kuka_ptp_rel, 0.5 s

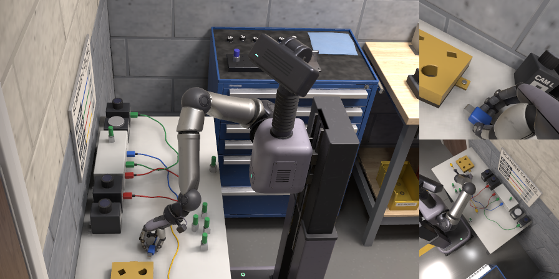R joints 122 -13 51 103 65 51 -29, 441 186 14, 8 34 -94, 97 -23 0, 14, tips 13 27 104, 20 54 105, 6 54 104, -8 34 53. Torso joints 727. Base. Camera 393 1214 1311, -8 -76 -64, -100 6 5

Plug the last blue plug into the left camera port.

PTP_REL {A1 3.89, A2 0.57, A3 3.65, A4 0.91, A5 7.47, A6 4.53, A7 -0.32}
GRIP(0.0)
SET_thumb({thumb_x -1.7, thumb_y -7.2, thumb_z 5.2})
SET_index({index_x 0.8, index_y 2.6, index_z 1.9})
SET_middle({middle_x 0.3, middle_y 2.3, middle_z 1.8})
SET_ring({ring_x 0.0, ring_y 0.1, ring_z -2.5})
